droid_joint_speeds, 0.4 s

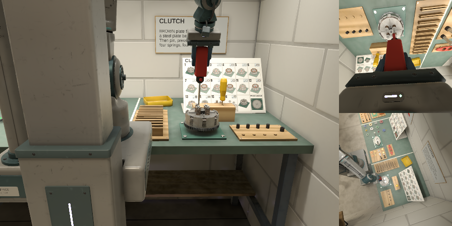R joints -3 2 -63 121 25 50 -75, 324 -306 1062, 34 1 -94, -1 100 1, 42. Torso joints 499. Base. Camera -573 -177 1155, 95 -2 -31, -1 -100 1

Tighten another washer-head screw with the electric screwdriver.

[0.02, 0.05, 0.01, 0.04, 0.07, -0.04, -0.08, 0.71, 0.000, 0.000, 0.000, 0.000]
